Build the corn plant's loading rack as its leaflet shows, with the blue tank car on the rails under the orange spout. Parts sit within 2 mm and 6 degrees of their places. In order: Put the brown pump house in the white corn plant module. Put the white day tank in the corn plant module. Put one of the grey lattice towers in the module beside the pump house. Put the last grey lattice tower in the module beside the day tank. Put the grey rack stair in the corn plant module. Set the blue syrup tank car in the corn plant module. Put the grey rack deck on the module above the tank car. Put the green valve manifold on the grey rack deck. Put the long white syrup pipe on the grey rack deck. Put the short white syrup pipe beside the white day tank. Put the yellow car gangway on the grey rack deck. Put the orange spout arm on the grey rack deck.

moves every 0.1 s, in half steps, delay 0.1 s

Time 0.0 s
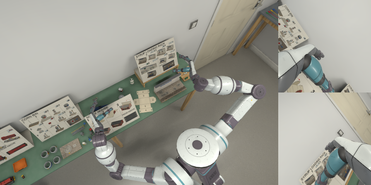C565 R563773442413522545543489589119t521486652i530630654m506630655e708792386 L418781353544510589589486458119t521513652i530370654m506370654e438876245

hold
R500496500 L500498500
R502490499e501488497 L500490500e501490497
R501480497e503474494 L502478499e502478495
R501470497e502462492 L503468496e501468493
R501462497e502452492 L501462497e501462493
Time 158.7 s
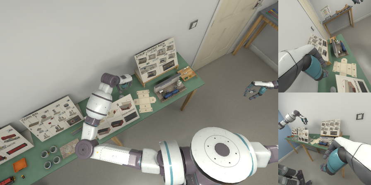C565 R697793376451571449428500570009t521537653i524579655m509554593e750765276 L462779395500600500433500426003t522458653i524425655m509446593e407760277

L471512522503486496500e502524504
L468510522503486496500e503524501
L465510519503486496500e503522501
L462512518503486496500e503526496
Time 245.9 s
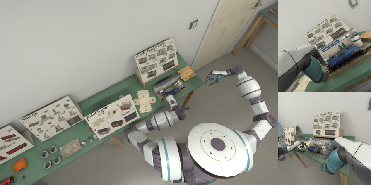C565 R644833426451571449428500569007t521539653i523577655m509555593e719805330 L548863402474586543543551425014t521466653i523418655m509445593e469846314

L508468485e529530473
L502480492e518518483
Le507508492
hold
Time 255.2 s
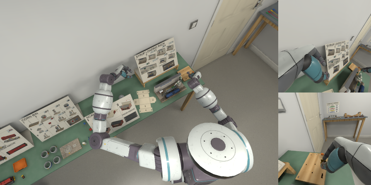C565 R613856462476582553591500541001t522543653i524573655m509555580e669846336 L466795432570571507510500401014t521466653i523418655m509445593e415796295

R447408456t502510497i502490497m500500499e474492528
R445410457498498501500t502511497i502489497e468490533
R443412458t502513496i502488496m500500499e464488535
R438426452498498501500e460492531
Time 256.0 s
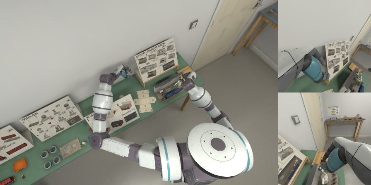C565 R588826442472581552590502544000t523544653i524573655m509556579e655845345 L466795432570571507510500401014t521466653i523418655m509445593e415796295

R427570444499498503500t502511497i501489497e468536461
R431570448499498503500t502507498i501493498e469534460
R437570450499496503500t502506499i501495499e474532460
R448558458m500500501e478526467
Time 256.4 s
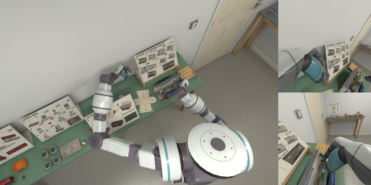C565 R572841429471580552589503545001t523543653i524573655m509556579e647853335 L466795432570571507510500401014t521466653i523418655m509445593e415796295

R462542471499498503500m500499502e482518475
R477524483e488508486
R489512492
hold
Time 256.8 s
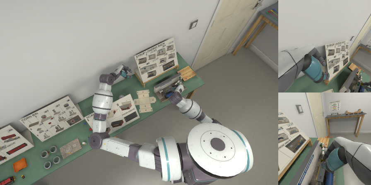C565 R565848423469580551588504546000t524543654i524574656m509555581e645856332 L466794432570571507510500401014t521466653i523418655m509445593e415796295

hold
hold
hold
R500518500497502499500
R500536500496504500500
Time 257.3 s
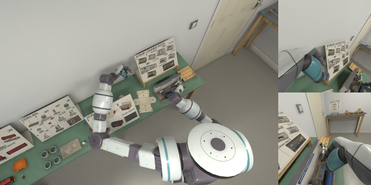C565 R564849423469580551588505546000t524543654i524574656m509555581e645856332 L466795432570571507510500401014t521466653i523418655m509445593e415796295

R499542498497504499500
R500532500500504500500
R500524500500502500500
R500522500e506502494
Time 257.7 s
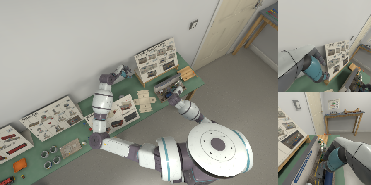C565 R564856423471581551590505544000t524543654i524574656m509555581e644858329 L466795432570571507510500401014t521466653i523418655m509445593e415796295

R500516500
hold
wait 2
R499500498
R496500497
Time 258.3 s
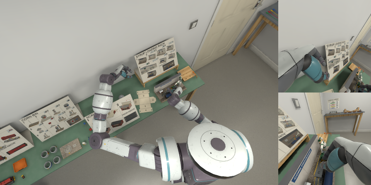C565 R564858423471581550590505544000t524543654i524574656m509555581e645858328 L466795432570571507510500401014t521466653i523418655m509445593e415796295

R496500497500502500500
hold
R500502500
R501504502
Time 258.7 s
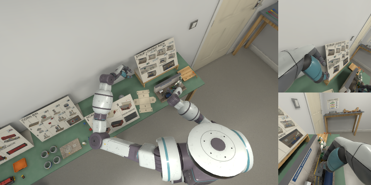C565 R564858423471581551590505543000t524543654i524574656m509555581e644858328 L466795432570571507510500401014t521466653i523418655m509445593e415796295

hold
R500504500
R502506499
R502510499
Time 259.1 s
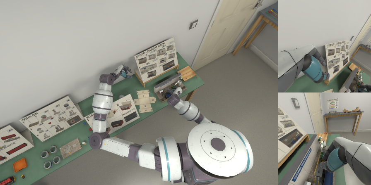C565 R564859423471581551590505543000t524543654i524574656m509555581e644858327 L466795432570571507510500401014t521466653i523418655m509445593e415796295

R502508499
R500504500
hold
hold
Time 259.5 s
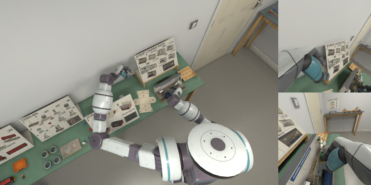C565 R564860422471581551590505543000t524543654i524574656m509555581e644859327 L466795432570571507510500401014t521466653i523418655m509445593e415796295

hold
Rt500503499i500497499
Rt499500500i500499500
Rt500499500i500501500
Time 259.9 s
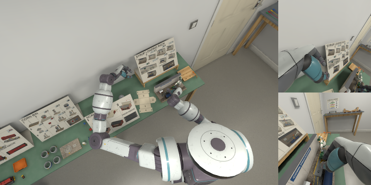C565 R564860423471581551590505543001t524543654i524574656m509555581e644859327 L466795432570571507510500401014t521466653i523418655m509445593e415796295

Ri500501500
Rt500499500i500502500
Rt500499500
Rt500495500i499506500
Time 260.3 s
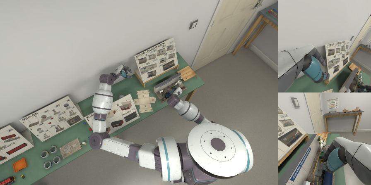C565 R564860423471581551590505543003t524541654i524575656m509555581e644859327 L466795432570571507510500401014t521466653i523418655m509445593e415796295

Rt499495499i499506499m500500503
Rt499497499i499506499m500497505
Rt498499499m500499508
R502492499i500499500m500501506
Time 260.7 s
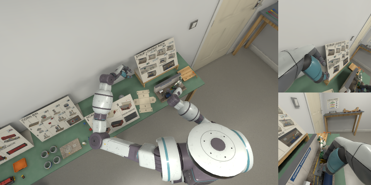C565 R564861423471581551590505543009t523537653i523581655m509553585e644859327 L466795432570571507510500401014t521466653i523418655m509445593e415796295

R503478494t499500500m500501505
R504464491i500497500e501494511
R506456486m500500503e501492515
R508460482e505494509
